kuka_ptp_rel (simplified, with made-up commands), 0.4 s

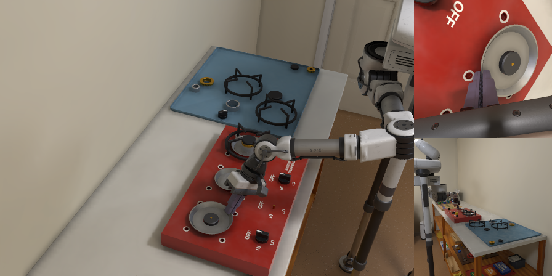R joints -111 97 101 103 106 58 -138, 553 517 80, 30 35 -89, 57 68 46, 3. Torso joints 635. Base. Camera 280 1518 1164, 26 -74 -62, -93 -36 4

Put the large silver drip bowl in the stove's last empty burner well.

PTP_REL {A1 0.02, A2 -0.30, A3 0.18, A4 -0.16, A5 0.03, A6 -0.17, A7 0.11}
GRIP(0.0)
